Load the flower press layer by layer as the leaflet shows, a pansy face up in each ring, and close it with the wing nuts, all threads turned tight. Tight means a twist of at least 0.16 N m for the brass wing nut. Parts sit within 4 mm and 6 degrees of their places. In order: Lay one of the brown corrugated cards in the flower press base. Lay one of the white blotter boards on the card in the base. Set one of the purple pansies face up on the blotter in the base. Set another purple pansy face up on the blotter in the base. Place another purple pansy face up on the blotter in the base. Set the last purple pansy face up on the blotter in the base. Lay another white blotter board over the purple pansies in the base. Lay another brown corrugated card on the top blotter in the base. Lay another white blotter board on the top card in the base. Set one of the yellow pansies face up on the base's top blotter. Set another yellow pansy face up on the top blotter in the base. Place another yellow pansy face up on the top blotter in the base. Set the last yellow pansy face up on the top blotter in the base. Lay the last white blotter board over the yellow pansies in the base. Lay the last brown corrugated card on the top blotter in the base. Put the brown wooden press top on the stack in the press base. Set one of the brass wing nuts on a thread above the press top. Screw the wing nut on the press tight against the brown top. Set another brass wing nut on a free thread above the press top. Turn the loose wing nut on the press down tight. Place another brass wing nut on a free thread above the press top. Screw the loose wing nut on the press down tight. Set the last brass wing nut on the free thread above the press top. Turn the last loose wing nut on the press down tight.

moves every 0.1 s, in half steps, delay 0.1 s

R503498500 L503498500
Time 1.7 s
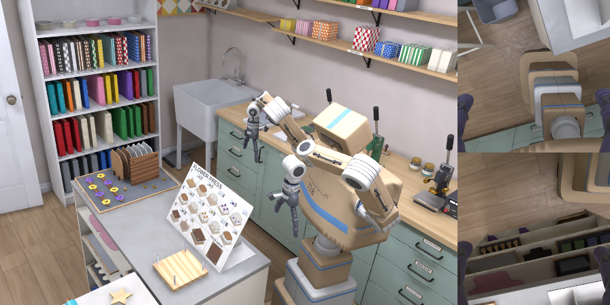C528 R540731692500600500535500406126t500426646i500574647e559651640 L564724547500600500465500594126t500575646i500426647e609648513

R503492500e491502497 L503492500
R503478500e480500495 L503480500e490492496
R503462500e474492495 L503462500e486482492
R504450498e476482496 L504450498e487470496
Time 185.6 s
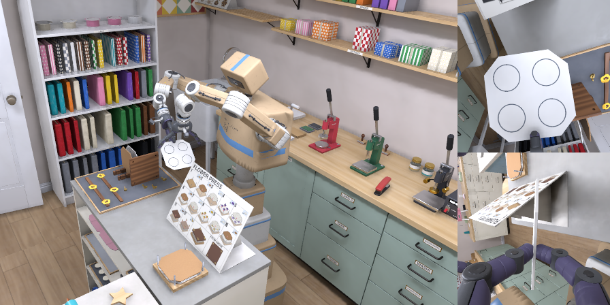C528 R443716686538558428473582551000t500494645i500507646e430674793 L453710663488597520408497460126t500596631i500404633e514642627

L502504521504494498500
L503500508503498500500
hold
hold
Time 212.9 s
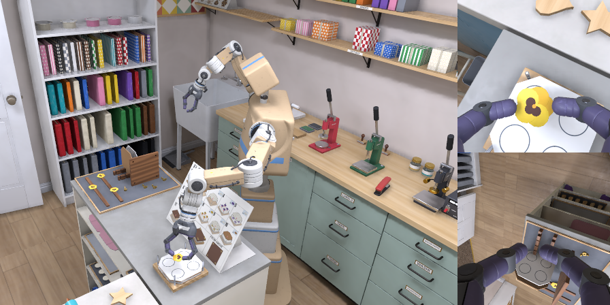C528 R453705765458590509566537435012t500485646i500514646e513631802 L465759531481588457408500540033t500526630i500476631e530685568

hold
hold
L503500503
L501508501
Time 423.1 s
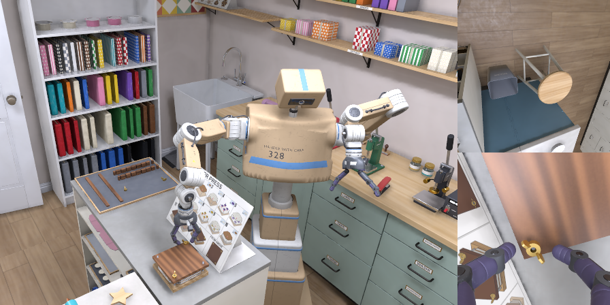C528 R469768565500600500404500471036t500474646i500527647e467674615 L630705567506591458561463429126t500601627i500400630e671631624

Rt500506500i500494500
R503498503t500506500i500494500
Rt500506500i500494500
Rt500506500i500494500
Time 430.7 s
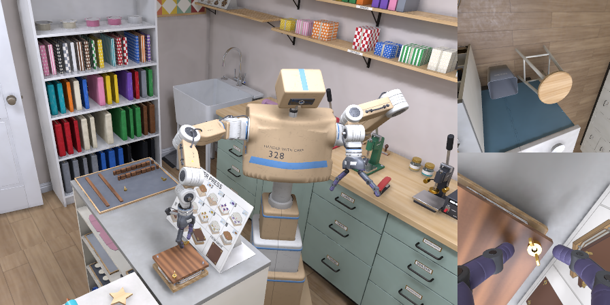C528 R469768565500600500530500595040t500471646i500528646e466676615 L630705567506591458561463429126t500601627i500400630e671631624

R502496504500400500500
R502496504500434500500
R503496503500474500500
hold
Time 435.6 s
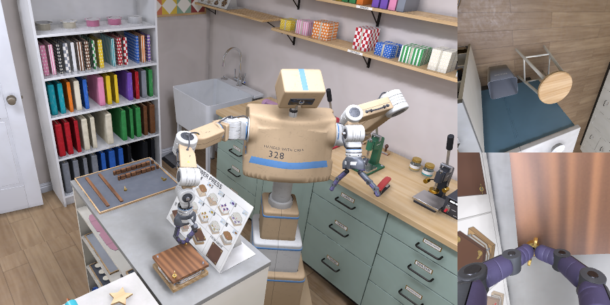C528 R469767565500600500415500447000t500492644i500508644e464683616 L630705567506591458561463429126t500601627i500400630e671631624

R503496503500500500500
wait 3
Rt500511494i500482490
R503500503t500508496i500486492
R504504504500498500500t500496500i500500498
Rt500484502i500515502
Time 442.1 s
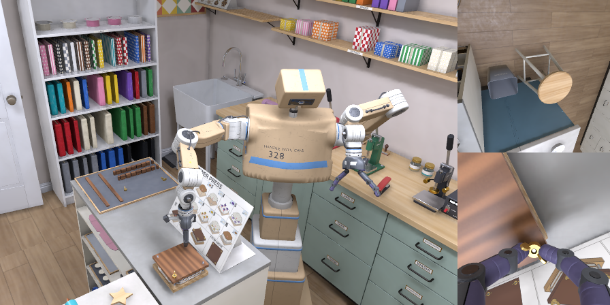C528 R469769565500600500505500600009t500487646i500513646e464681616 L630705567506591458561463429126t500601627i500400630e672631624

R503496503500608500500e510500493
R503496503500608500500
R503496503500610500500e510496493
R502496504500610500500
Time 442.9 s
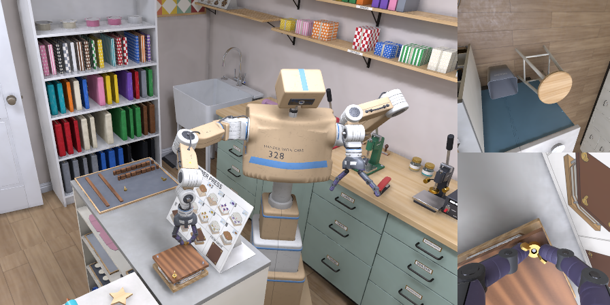C528 R469769565500600500600500506009t500487646i500513646e465681616 L630705567506591458561463429126t500601627i500400630e671631624

R503496503500542500500
R503496503500542500500
R503496503500542500500t500515493i500479490
R503496503500544500500e506502494
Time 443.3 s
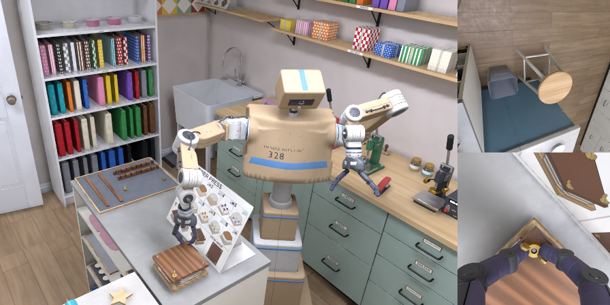C528 R469769565500600500598500479009t500487646i500513646e465681616 L630705567506591458561464429126t500601627i500400630e672631624

R503496503500542500500t500510496i500487494
R503496503500542500500i500488495e504496496
R503496503500542500500t500511496i500485494
R503496503500536500500t500513495i500482492
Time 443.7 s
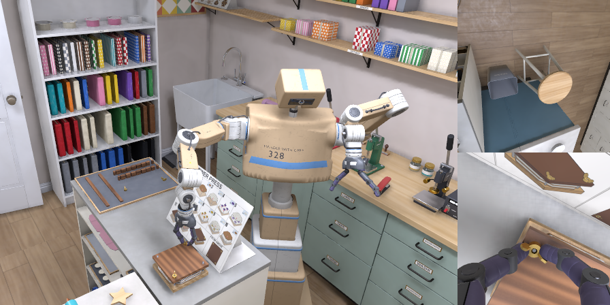C528 R469769565500600501587500450010t500487646i500514646e465681616 L630705567506591458561463429126t500601627i500400630e672631624

R503496503500526500500t500515494i500480491
R503496503500494500500t500516493i500479490
hold
hold
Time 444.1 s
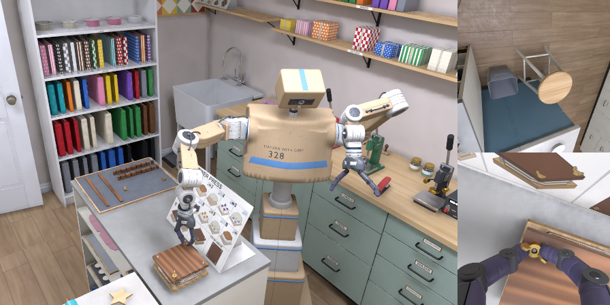C528 R469769565500600501583500444010t500487646i500514646e465681615 L630705567506591458561463429126t500601627i500400630e672631624

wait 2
Rt500511496i500485494
Rt500503499i500495499
Rt500499500i500501500
Rt500497500i500503500
Rt500497500i500504500
hold
Ri500502500
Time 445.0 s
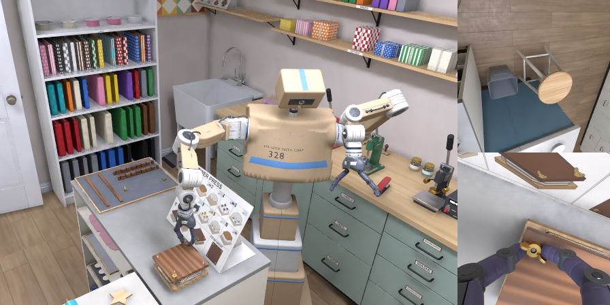C528 R469769565500600501583500444017t500483646i500517647e465681615 L630705567506591458561464429126t500601627i500400630e671631624

Ri500500499
Ri500499500
hold
R502494504
R503484503
R503470503t500499500e508478497
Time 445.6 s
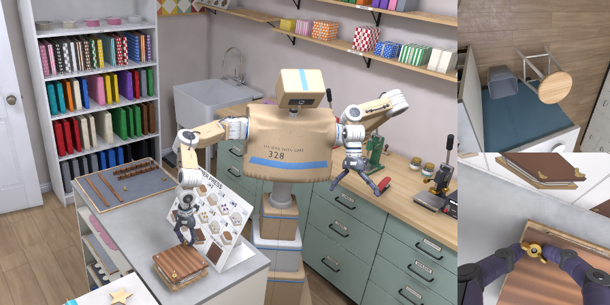C528 R469768565500600501583500444018t500483647i500517647e465681615 L630705567506591458561463429126t500601627i500400630e671631624

R502452504e508464500
R496438507500494500500i500501500
R485440519500480500500e495460514
R468452533500462500500e482460527
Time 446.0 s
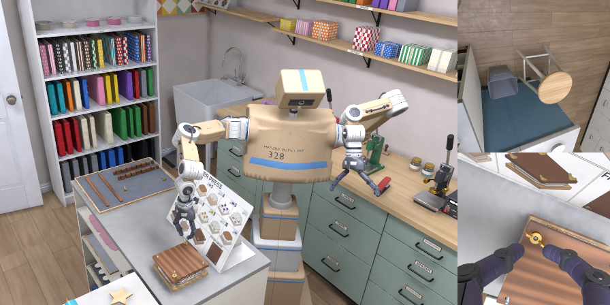C528 R468758566500600500585500447019t500482647i500517647e465674617 L630705567506591458561464429126t500601627i500400630e671631624

R447472552500440500500
R429492565500422500500
R420508575500410500500
R415516580500404500500
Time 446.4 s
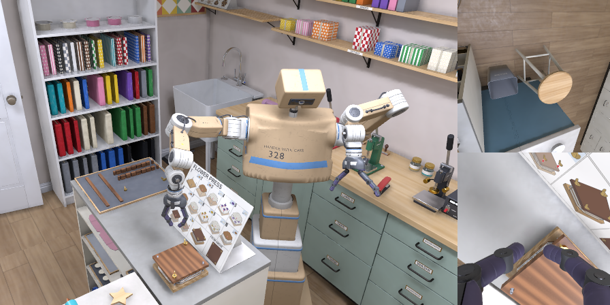C528 R453755579500600500600500500019t500482647i500518647e454669631 L630705567506591458561464429126t500601627i500400630e672631624

R424518574500412500500
R438514559500428500500
R458508540501450501500e481522529
R478502523500470503500
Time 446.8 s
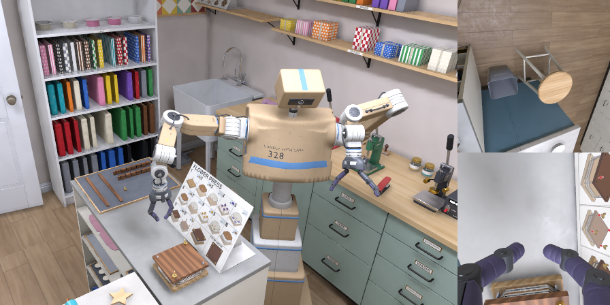C528 R440758591501600500588499548019t500482647i500518647e447671641 L630705568506591458561463429126t500601627i500400630e672631624

R492500511500486503500
hold
hold
R503496503500500500500
B498498499
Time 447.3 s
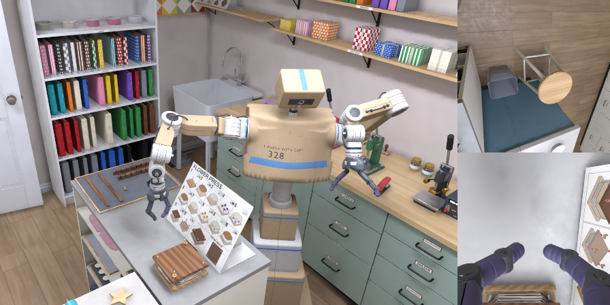C528 R438759593500600500583500556019t500482647i500518647e446674644 L630705567506591458561464429126t500601627i500400630e672631624

B493494497
B487487494
B481481491
R497498506 B474475487
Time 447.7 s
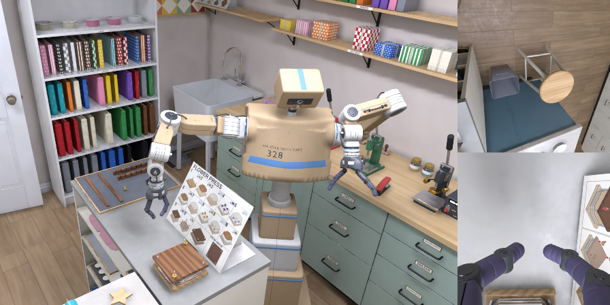C528 R435759597500600500583500555019t500482647i500518647e443674648 L627705569505591458560464429126t500601627i500400630e668631626

B469471485
B465467483
B461463481
B459462480
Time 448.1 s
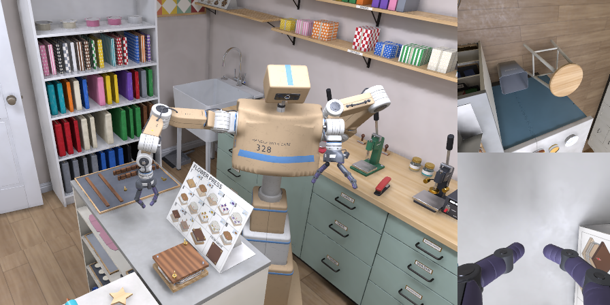C528 R418759620500600500586500551019t500482647i500518647e426674674 L608705583503591458556464426126t500601627i500400630e651631639

B458461480
B459461481
B460462481
B463465482
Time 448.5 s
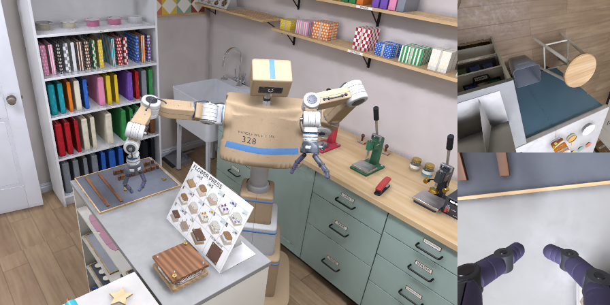C528 R402759644500600500588500547019t500482647i500518647e415674694 L589705598501591458553463423126t500601627i500400630e637631650

B467469484
B473474486
B478478489
B484485493
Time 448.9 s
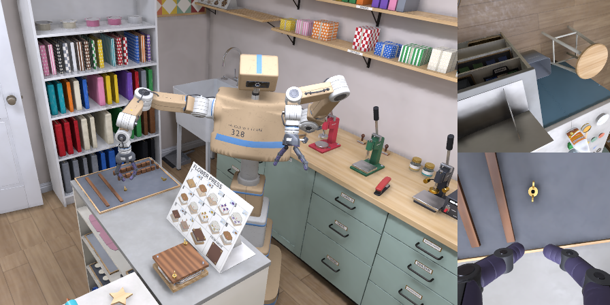C528 R388759668500600500591500542019t500482647i500518647e403674716 L573705612499591458549463421126t500601627i500400630e624631662

B491491496
hold
hold
hold
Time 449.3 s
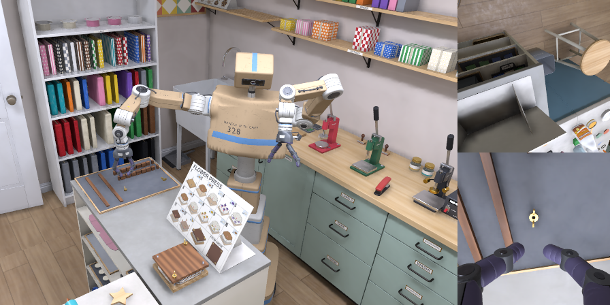C528 R383759675500600500591500541019t500482647i500518647e400674723 L568705617499591458548463420126t500601627i500400630e619631665

hold
hold
hold
hold
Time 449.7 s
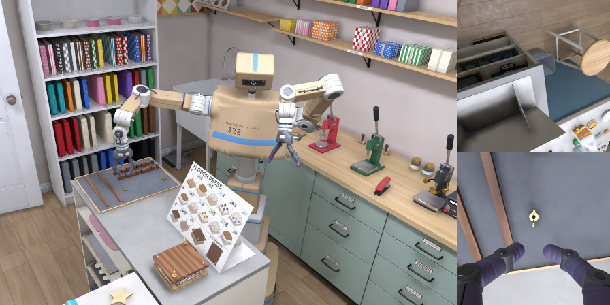C528 R383759675500600500591500541019t500482647i500518647e400674724 L568705617499591458548463420126t500601627i500400630e619631666

hold
hold
hold
R503502503 L503498503
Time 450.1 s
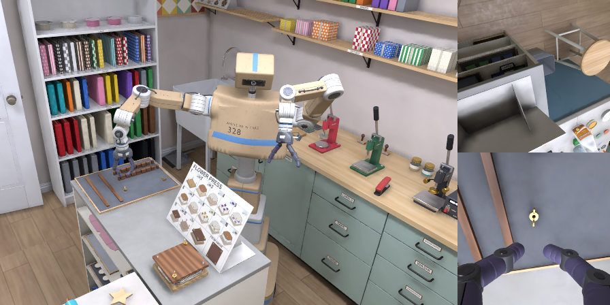C528 R384759675500600500591500541019t500482647i500518647e400674723 L568705617499591458548464420126t500601627i500400630e619631666

R503510503
R503524503
R503536503
R502546504e497532492
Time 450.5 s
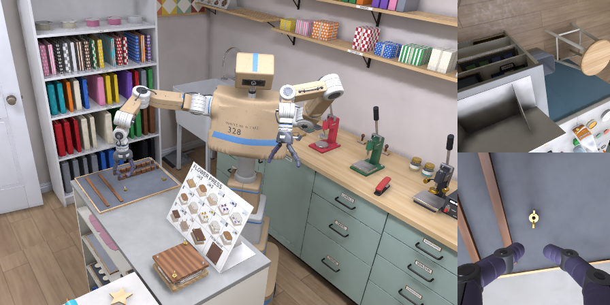C528 R384762675500600500591500541019t500482647i500518647e400675723 L568705617499591458548463420126t500601627i500400630e619631666

R502552504e497538492
R500554506e500532489
R502550504e500528492
R503540503499500501500e500524492
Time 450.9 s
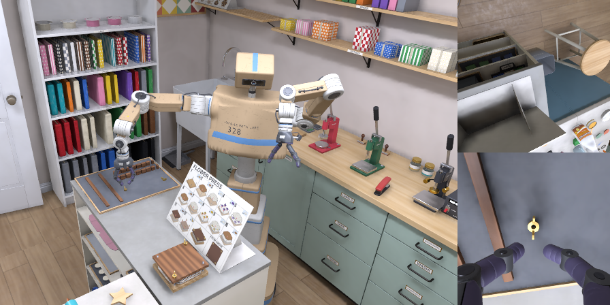C528 R383773675500600500591499541019t500482647i500518647e399681722 L568705617499591458548463420126t500601627i500400630e619631665

R503528503e503518491
R503514500e503512491
R501506501
R501500501
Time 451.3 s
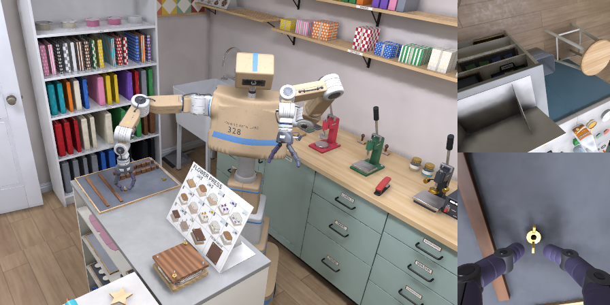C528 R383781675500600500591500541019t500482647i500518647e399685721 L568705617499591458548463420126t500601627i500400630e619631666

hold
hold
hold
Rt500506500i500495500
hold
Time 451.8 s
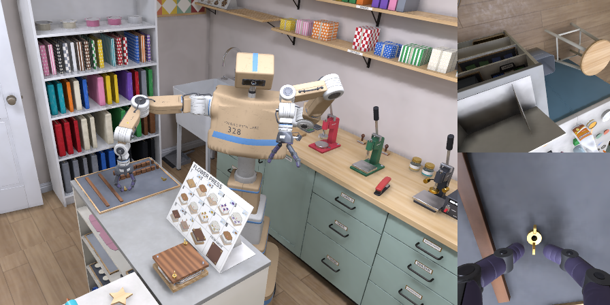C528 R383781675500600500591500541019t500482647i500518647e399686721 L568705617499591458548463420126t500601627i500400630e619631666

Rt500506500i500495500
Rt500506500i500494500
Rt500506500i500495500
Rt500506500i500494500
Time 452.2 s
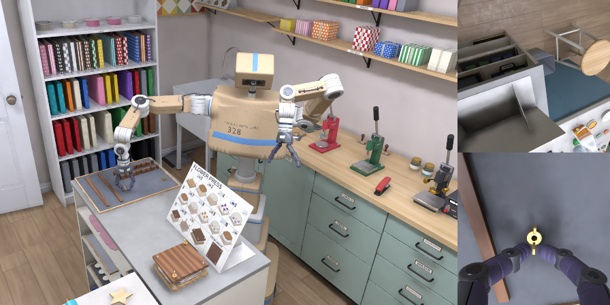C528 R383781675500600500591500541005t500490647i500512647e399686721 L568705617499591458548463420126t500601627i500400630e619631665

Ri500494500
Rt500504498i500495498
Rt500510494i500485492
Rt500516491i500477487
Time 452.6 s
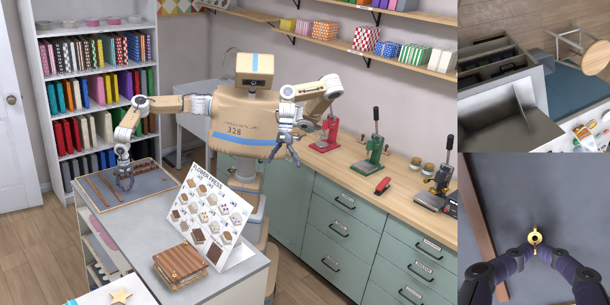C528 R383781675500600500591500541000t500493647i500509647e399686721 L568705617499591458548463420126t500601627i500400630e619631665

R503494503t500517490i500475485
R503488503t500517491i500476486
R503480500500498500500
R504472498500494500500
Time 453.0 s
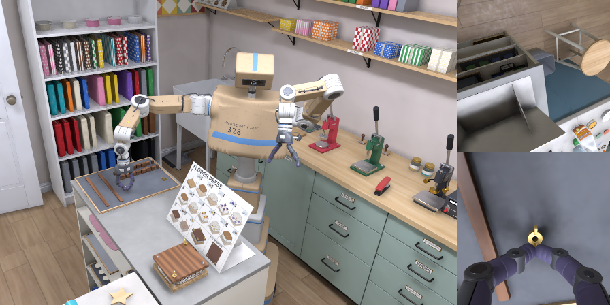C528 R383780675500600500591500541000t500494645i500508646e399686721 L568705617499591458548463420126t500601627i500400630e619631665

R510464496500480500500
R515462490500460500500
R524460481500436500500
R531464474500412500500
